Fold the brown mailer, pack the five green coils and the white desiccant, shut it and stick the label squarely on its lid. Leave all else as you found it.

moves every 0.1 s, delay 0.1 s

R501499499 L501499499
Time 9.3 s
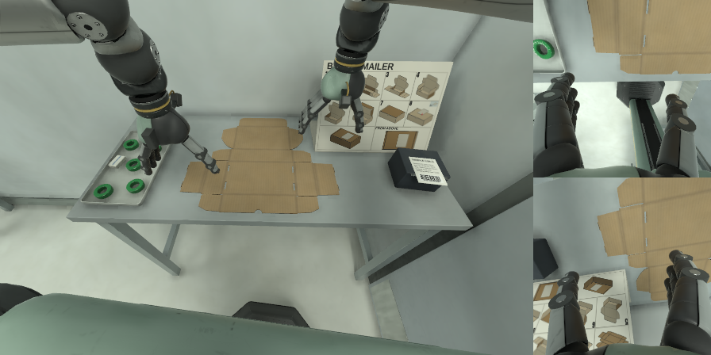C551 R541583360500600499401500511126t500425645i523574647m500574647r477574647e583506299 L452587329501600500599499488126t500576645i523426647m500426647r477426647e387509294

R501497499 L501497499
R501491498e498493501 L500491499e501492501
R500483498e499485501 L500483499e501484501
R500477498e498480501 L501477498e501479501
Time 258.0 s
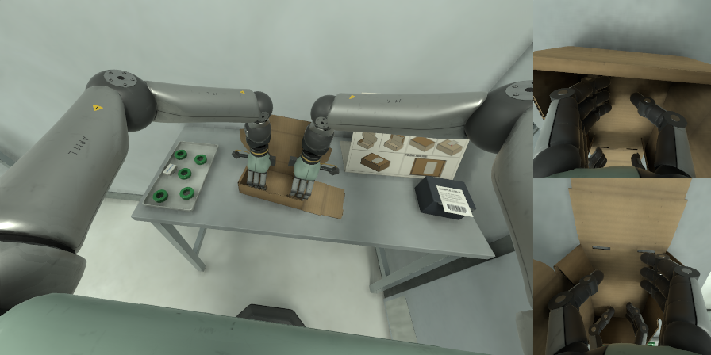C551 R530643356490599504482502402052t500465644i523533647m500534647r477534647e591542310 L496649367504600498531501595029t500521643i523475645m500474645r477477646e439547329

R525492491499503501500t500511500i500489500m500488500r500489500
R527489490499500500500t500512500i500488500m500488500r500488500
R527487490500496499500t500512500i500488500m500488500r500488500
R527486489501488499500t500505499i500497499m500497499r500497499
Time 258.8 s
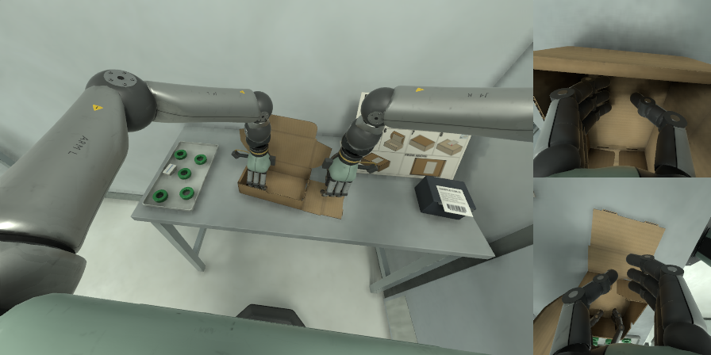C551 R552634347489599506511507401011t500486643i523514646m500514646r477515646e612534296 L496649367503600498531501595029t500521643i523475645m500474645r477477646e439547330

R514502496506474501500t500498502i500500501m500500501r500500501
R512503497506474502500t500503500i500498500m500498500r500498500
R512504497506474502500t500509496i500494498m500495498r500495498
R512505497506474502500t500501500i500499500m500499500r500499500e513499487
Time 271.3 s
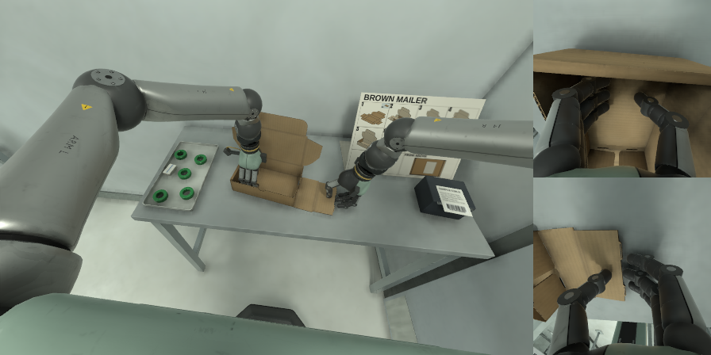C551 R559649348478597507592523470015t500475645i523516646m500508647r477516646e617542293 L488649371503600499531500595035t500527645i523474646m500475647r477474647e434547329

R492500503i500502500 Lt500508501
Rm500498499r500501501 Li500496502
Rm500495498 Lt500508502
Ri500500501m500492497 Lm500499501
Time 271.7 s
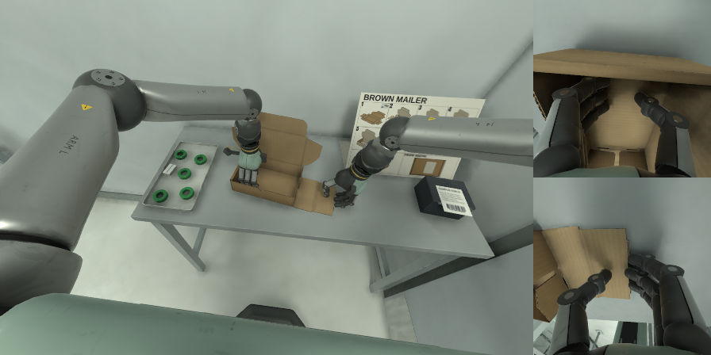C551 R558649348478597507593523470018t500475645i523517647m500511647r477516647e616542294 L488649371503600499531500595038t500527645i523474646m500471646r477474647e434547330

Ri500499500m500489496 L499515499i500496503
Rm500487495r500500499 Lm500500501
R496501502i500499500m500485495 Lm500501501
R494500502i500499500m500485494 Li500495503
R493498503i500499500 Lt500509502m500502501
R493497503m500484493
R493495503i500501500r500500501
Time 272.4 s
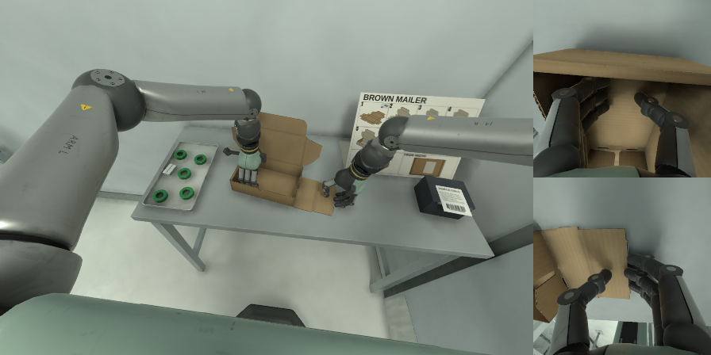C551 R557649349479598507593522469018t500475645i523516647m500511648r477516646e615542295 L488649371503600499531501595038t500527645i523475646m500472647r477474647e433547330

R493493503i500501500 Lm500503500
R492493503 Li500494503
R492494503 Lm500504500
R493496503m500483493
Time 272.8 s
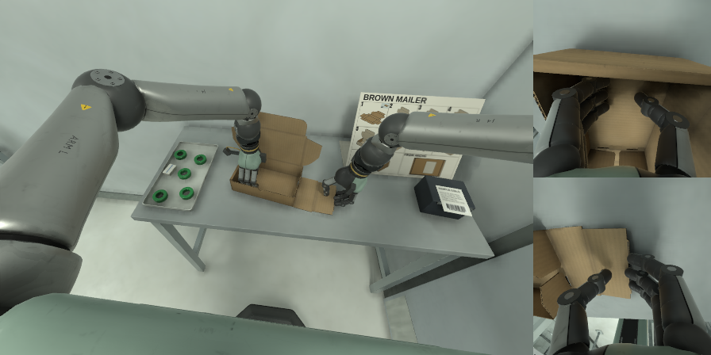C551 R557646349479598507593522469019t500475645i523516647m500512648r477516647e615541295 L488649371503600498531501595038t500527645i523475646m500472647r477474647e433547330

Lm500505500
Rm500483493 Li500493503
hold
R494498503 Lm500506500
R493496503
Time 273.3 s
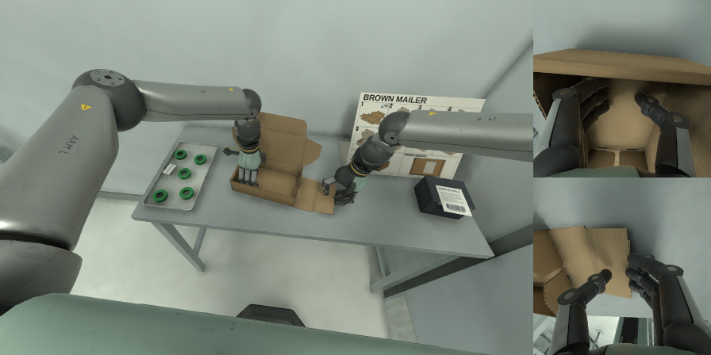C551 R557646349479598506593522469019t500475645i523516647m500512649r477516647e615540295 L488649371503600498531501595038t500528645i523475646m500472647r477474647e433547330

R492493503 Li500492503
R491492503m500483493e496493502 Lt500508502m500507500
R490492504e496493502
R489491504 Li500491503
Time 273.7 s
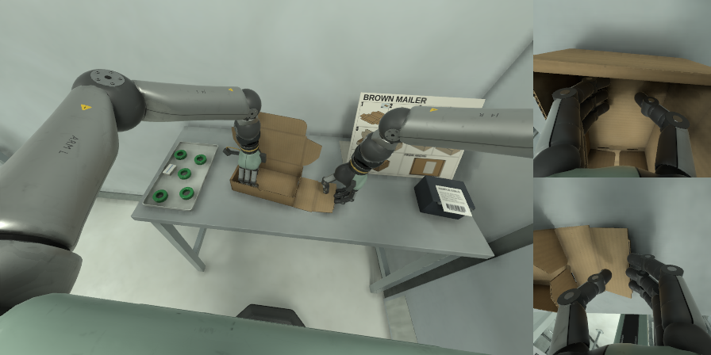C551 R556643349479598506593522469021t500475645i523516647m500514649r477517647e614538295 L488649371503600498531501595038t500528645i523475646m500472647r477474647e433547330

R488492504r500499499 L499515499500500498500m500508499
R486493505r500498499
R484493506r500497498 Lt500507502
R482493506i500499500r500495498 Li500491503
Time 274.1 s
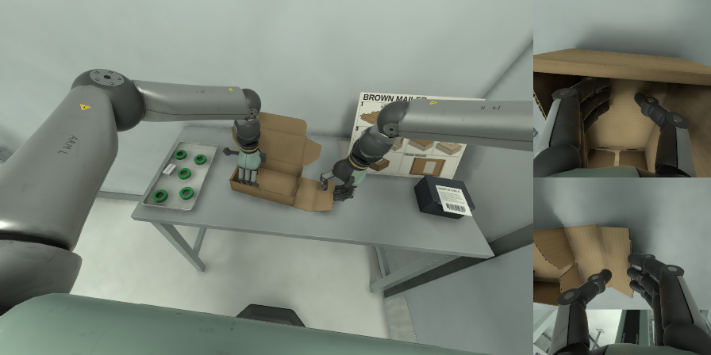C551 R553639350480598506593521469022t500475645i523517647m500515649r477518647e613536296 L488649371503600499531500595031t500527645i523475646m500478646r477474647e433547330

R482495506i500497500r500494498 Li500491503m500498500
R481497506r500493498 Lm500495500
R481500506 Li500490503
R485504505i500502501r500501502
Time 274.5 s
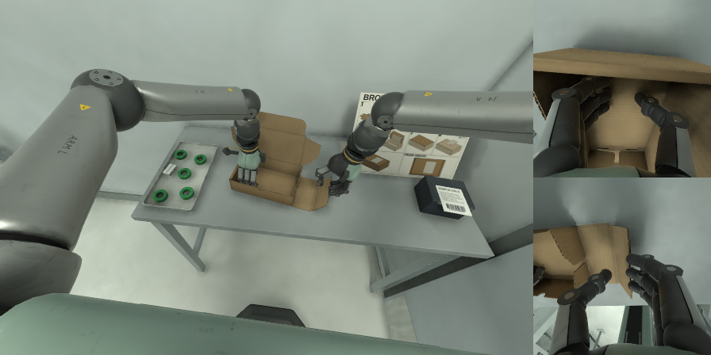C551 R549635352480598507593521469016t500475645i523512645m500509647r477512644e610534298 L488649372503600500531499595034t500528645i523475646m500476646r477474647e433547330

Ri500508503r500506504
R496509501i500511504r500507504
Ri500513504r500508504 Lt500506501
Ri500512504r500508504
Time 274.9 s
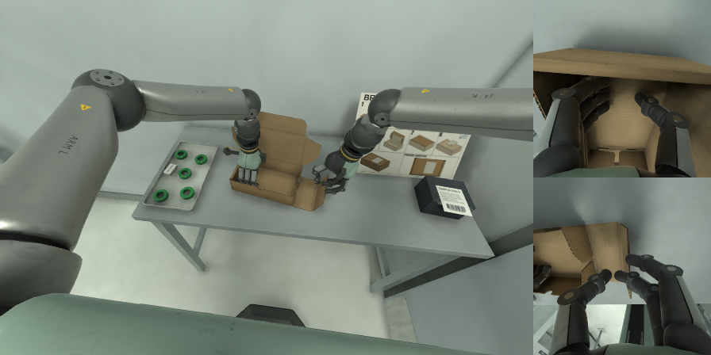C551 R548634352479598507593522470003t500475645i523517646m500496642r477517646e610534299 L488649372503600500531499595036t500528645i523475646m500474646r477474647e433547330

Li500489503
Li500489504m500499501
Li500489504
Ri500494499 L501515497t500506502i500489504
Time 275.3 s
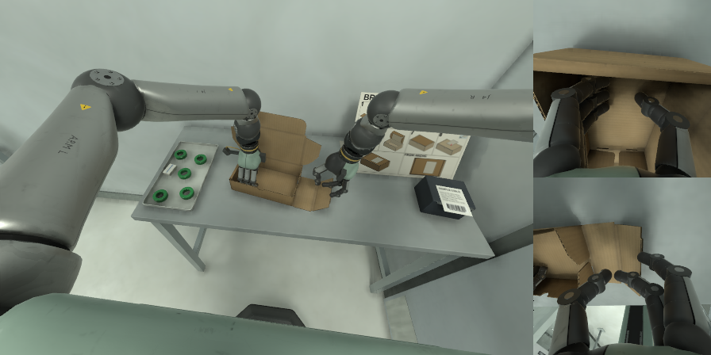C551 R548636352480598506593521470003t500475645i523532650m500496642r477532650e609534299 L488649371503600499531500595036t500528645i523474646m500474646r477474647e433547330

Ri500491499r500489499
Lt500505502i500488504
R494502501i500490499
R496497501
R499492500502500504500
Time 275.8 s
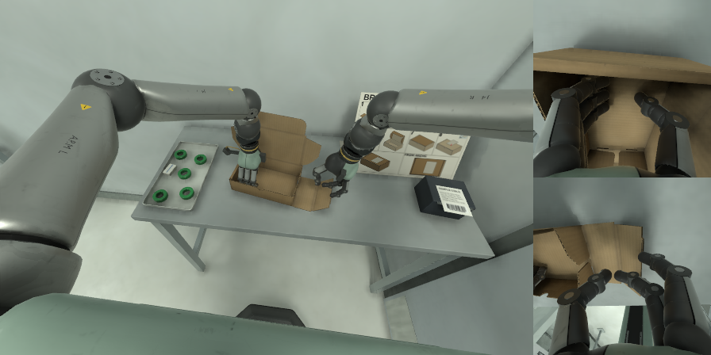C551 R548635352480598506593521470003t500475645i523530650m500496642r477531650e610534298 L488649371502600499531500595036t500527645i523474646m500474647r477474647e433547330

R506491498502500505500
R514493496502500506500r500495499
R522500494503500508500i500498500
R526508492503500509500
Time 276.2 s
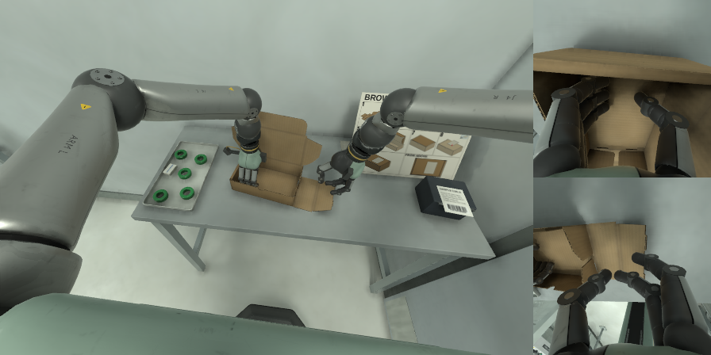C551 R552632350473596509591529471003t500475645i523522649m500496642r477521649e620535290 L488649371503600499531500595035t500527645i523474646m500474647r477474647e434546329

R525516492503500509500
R518517494502500508500
R508510498501500504500
R501502501 Li500488504
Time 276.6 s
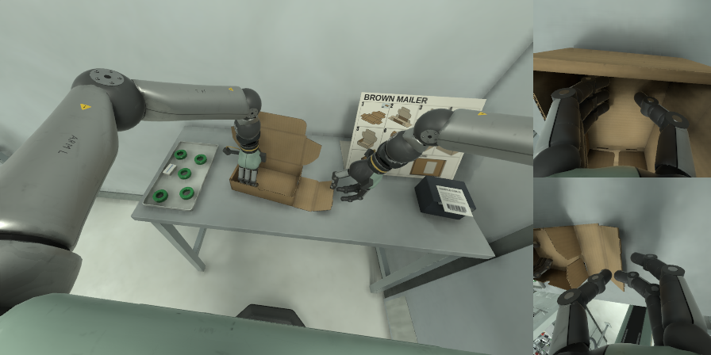C551 R561638347461591512587541472003t500475645i523521649m500496642r477520648e628541282 L488649371502600499531500595035t500527645i523474646m500474647r477474647e433547329

Lt500506501
hold
R499501500t500503500i500493498m500518505r500494498
R498503501500500501500t500505500
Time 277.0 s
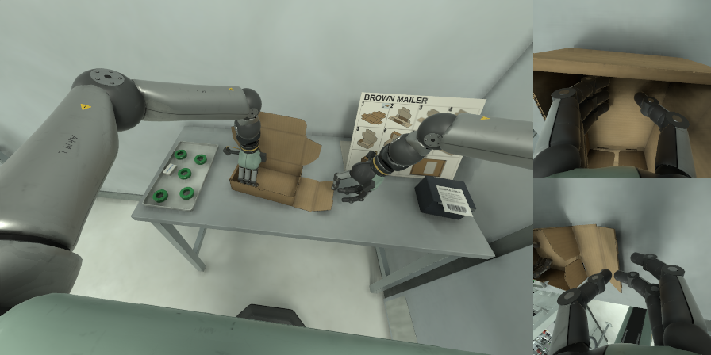C551 R561638348461591512587541472003t500475645i523521649m500496642r477520648e628541281 L488649371503600499531500595036t500527645i523474646m500474647r477474647e434547329

R497505501501500502500t500505500
R498506501501500502500t500505500
R498507502501500502500t500505500
R497510502501500502500t500503499i500498499m500500499r500498499
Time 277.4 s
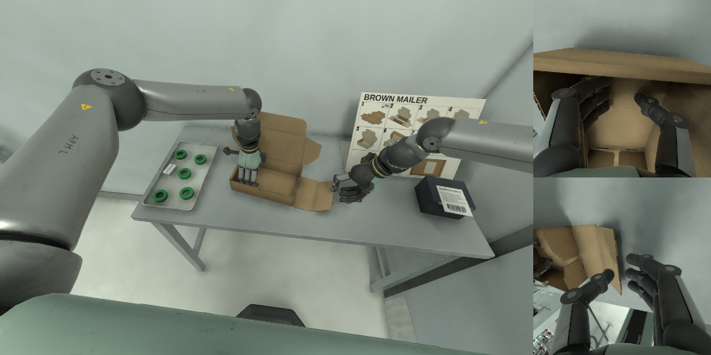C551 R560640348459590513586544472015t500481645i523515647m500513647r477515647e628543281 L488649371502600499531501595036t500527645i523474646m500474647r477474647e434547329

R496513501500500502500t500501500i500499500m500501500r500499500
R496513501500500502500t500502500r500500501
R495512502r500500501 Li500487504
R490508504
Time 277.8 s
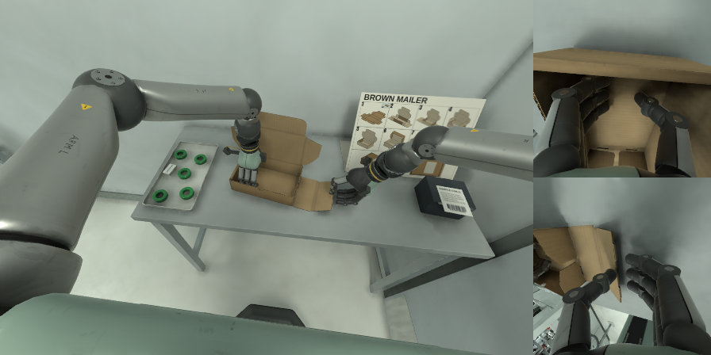C551 R558646349456589514584546473013t500483645i523514647m500514647r477514647e628547282 L488649371502600499531501595036t500527645i523474646m500474647r477474647e434547329

R486504505
R485501505 Lt500505502
R484499505500500499500e489497512
R485499505500500498500
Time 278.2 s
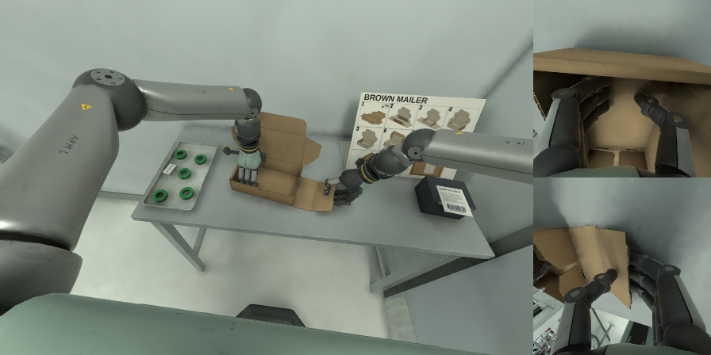C551 R553647350456589514584546473012t500484645i523514647m500514647r477514647e624547287 L488649371502600499531501595036t500527645i523474646m500474647r477474647e434547329

R485498505500500498500
R486498505499500498500
R488499504499500498500
R493499502
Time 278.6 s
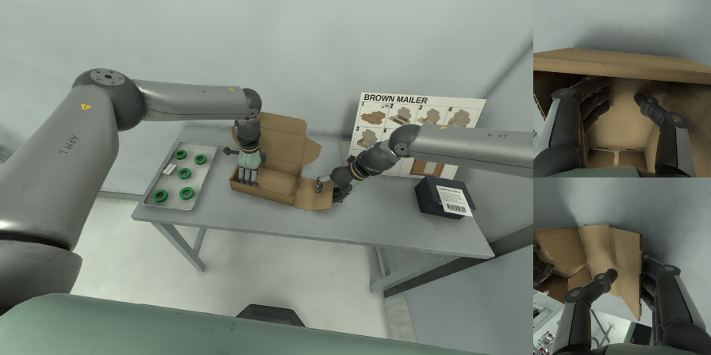C551 R547646352459590513586543472013t500484645i523514647m500514647r477514647e620546291 L488649371502600499531500595035t500527645i523474646m500474647r477474647e434547329

Ri500500499r500500499
hold
hold
R497496501500500498500 Lt500506501
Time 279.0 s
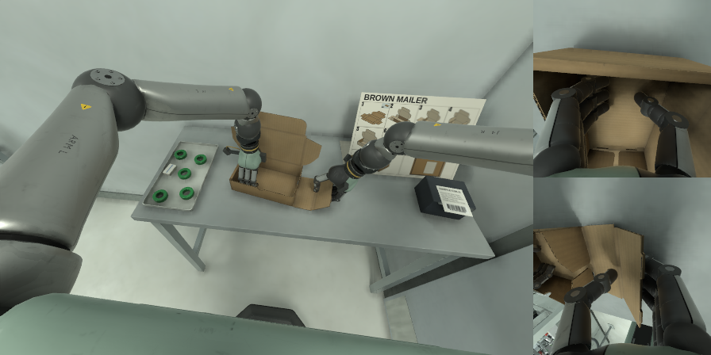C551 R546646352459590513586543472013t500484645i523514646m500515647r477514647e619546292 L488649371502600499531500595035t500527645i523474646m500474647r477474647e434547329

R495492501499500496500
R493490501499500496500 Lm500501500
R492489502500500495500
R491488501502500493500 Li500487504
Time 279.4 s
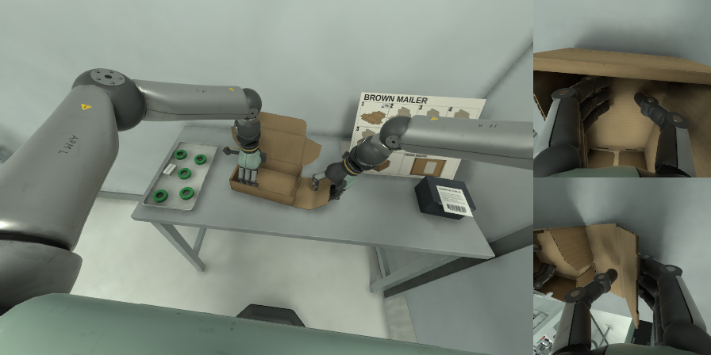C551 R545643352464592512588538472013t500484645i523515646m500515647r477515647e616542294 L488649371502600499531501595036t500527645i523474646m500474647r477474647e434547329

R490487500503500492500i500498500m500499500r500498500
R493491500503500495500m500498499
R497497501501500498500
hold
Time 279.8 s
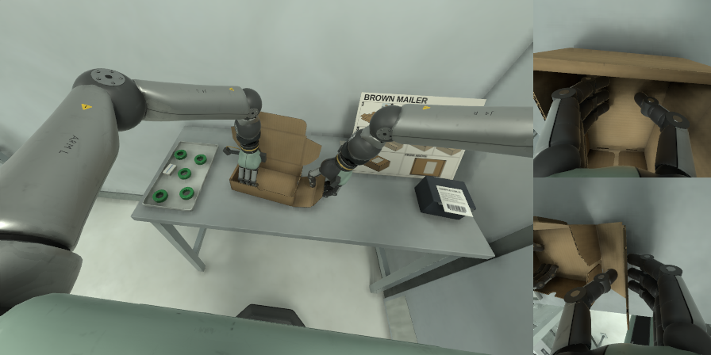C551 R542639353472595516591531473013t500484645i523515647m500515647r477514647e613539296 L488649371502600499531501595036t500527645i523474646m500474647r477474647e434547329

Ri500497499
R497499500501500499500
R490492501503501494500
R482485503505501489500 Li500486504
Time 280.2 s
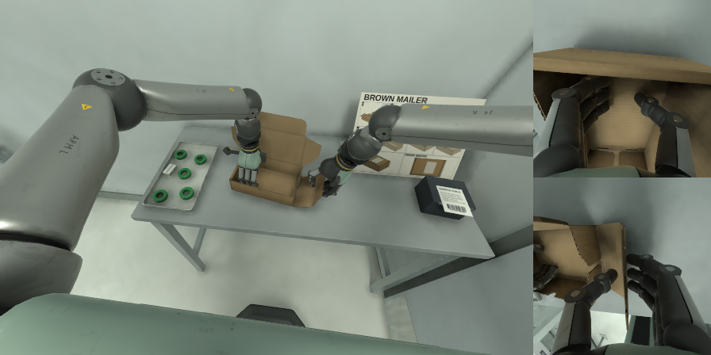C551 R542638353474595517591530473013t500484645i523514647m500514646r477514647e611537297 L488649371502600499531501595036t500527645i523474646m500474647r477474647e434547329

R477484504506501487500m500498500
R476487504506502487500
R475490505504502488500
R475491506503502489500i500499500r500498499
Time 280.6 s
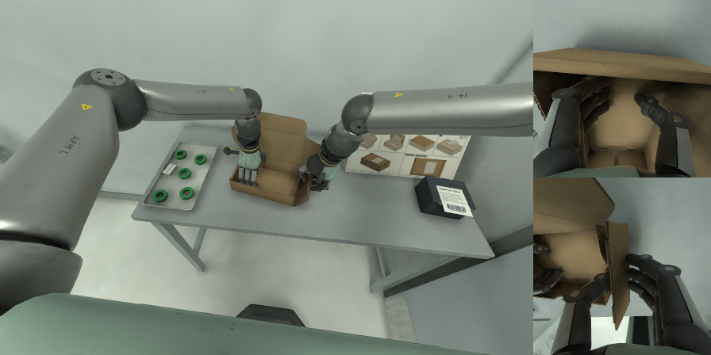C551 R533632354492596525595515473012t500484645i523513646m500514647r477515647e596530305 L488649371502600499531501595036t500527645i523474646m500474647r477474647e434547329

R475494507501502491500i500501500e455490515 Lt500505502
R476496507499502494500m500501500
R485498505499501497500
R495500502r500497499
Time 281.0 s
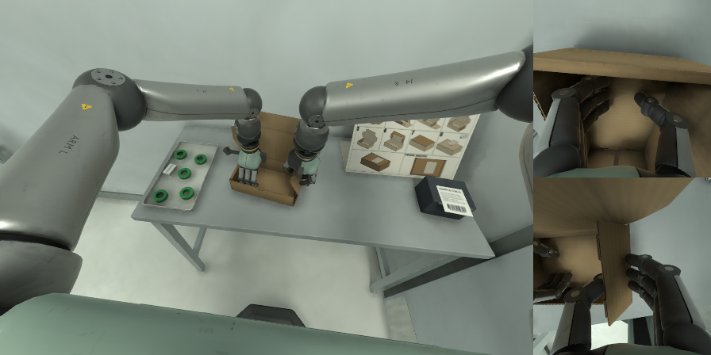C551 R524629357504597526596504471011t500484645i523513646m500513647r477515647e581527310 L488649371503600499531500595035t500527645i523474646m500474647r477474647e435546329

Rr500496499
hold
R502500500t500498500i500503500m500502500r500498499
R513498496501499505500t500494500i500506500m500506500r500502499
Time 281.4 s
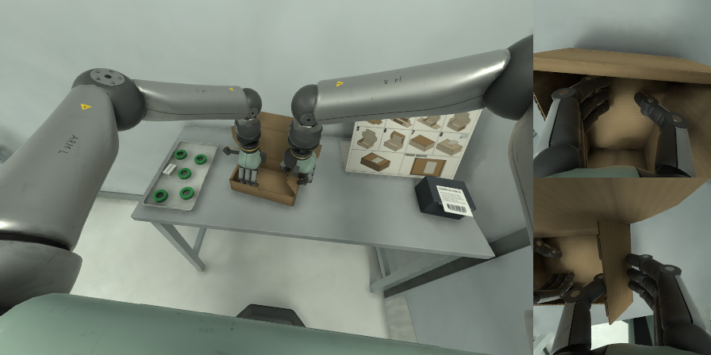C551 R523629357504597526596504471012t500484645i523514646m500514647r477515647e581527310 L488649371503600499531500595035t500527645i523474646m500474647r477474647e434546329

R525495491503498510500t500490500i500509500m500509500r500507499
R532490489504497512500i500508500m500508500r500509499 Lt500506501
R532486490504496512500r500508499
R531483492504497511500r500504500
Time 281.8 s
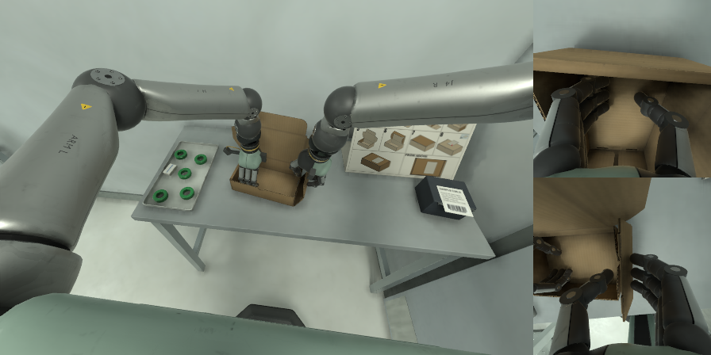C551 R534626353489595530595519475029t500476645i523522646m500522647r477522646e605528299 L488649371502600499531500595035t500527645i523474646m500474647r477474647e434546329

R532483492504497509500t500499500r500501501
R536494492504497507500
R540506492505498505500e540513461
R543512491506499503500
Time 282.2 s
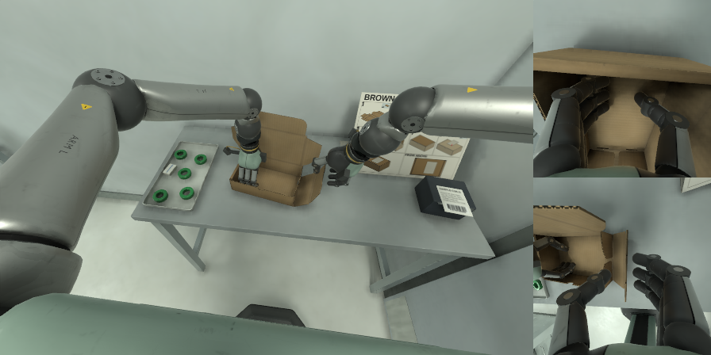C551 R549621350476590536593532481032t500474645i523523646m500523647r477524646e626532282 L488649371502600499531500595035t500527645i523474646m500474647r477474647e434547329

R539511492506499502500 Lm500500501
R523508495 Li500486504
R506502499
hold
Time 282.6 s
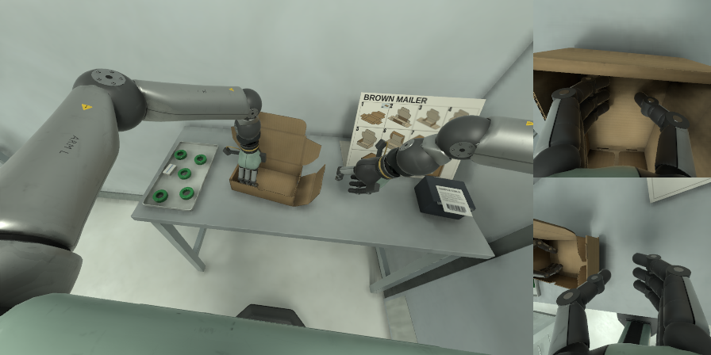C551 R562625348473587542592536484032t500474645i523524646m500524647r477524647e634537271 L488649371502600499531500595035t500528645i523474646m500475647r477474647e434547330

hold
R498513501500500501500 Li500485504
R497526502 Lm500499501
R496531503501499502500
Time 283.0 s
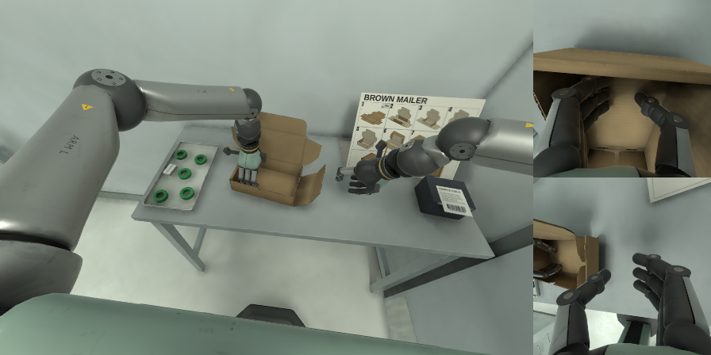C551 R562629348472587541592537484032t500474645i523524646m500524647r477524647e634539273 L488649371502600499531501595035t500528645i523474646m500475647r477474647e434547330

R494527503 Lt500505502m500499500
R489514504501499503500
R483501506502498504500e496502507 Lm500499500
R480493507502498506500e496499506 Lm500499500
